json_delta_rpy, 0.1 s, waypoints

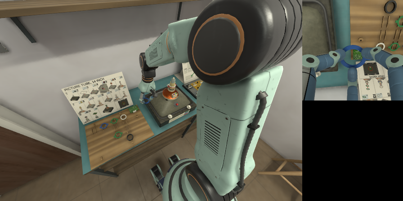R 421 15 253, 0 11 -99, 49 87 9, 33, tips 0 -22 147, 22 12 148, -22 13 147. Base. Camera 42 175 739, 56 -29 -77, -46 -89 0

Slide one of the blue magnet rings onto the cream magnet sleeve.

{"arm": {"position": {"x": 14.0, "y": -85.6, "z": 53.4}, "rotation": {"roll": -0.9, "pitch": 0.1, "yaw": 0.0}, "grip": 0.13, "thumb": {"thumb_x": 0.0, "thumb_y": 11.5, "thumb_z": -4.5}, "index": {"index_x": -17.0, "index_y": -9.2, "index_z": -7.5}, "middle": {"middle_x": 15.8, "middle_y": -8.4, "middle_z": -7.1}}, "base": {"forward": -0.4, "left": 0.0, "turn_left": 0.0}}
